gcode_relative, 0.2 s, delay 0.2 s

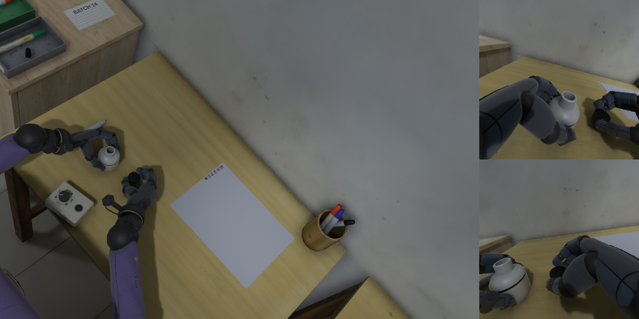R 654 87 30, 30 76 -58, 95 -23 19, 24, tips 18 21 106, 26 60 106, 7 60 106. L 640 174 28, 29 -76 -57, -93 -36 0, 47, tips 16 -7 106, 26 -70 106, 7 -70 106. Camera 176 -228 1231, 53 13 -84, 67 -68 32

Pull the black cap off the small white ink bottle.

T1 G91 G1 X-0.1 Y-0.6 Z-3.2 A0.0 B0.0 C0.0 S9.5
T1 M100 (thumb) 1.4 -15.5 5.4
T1 M100 (index) 0.0 10.0 4.2
T1 M100 (middle) 0.0 5.7 2.2
T2 G91 G1 X0.0 Y0.0 Z0.0 A0.0 B0.0 C0.0 S32.8
T2 M100 (thumb) -0.8 17.0 3.0
T2 M100 (index) 0.0 -12.8 4.0
T2 M100 (middle) 0.0 -6.8 1.9
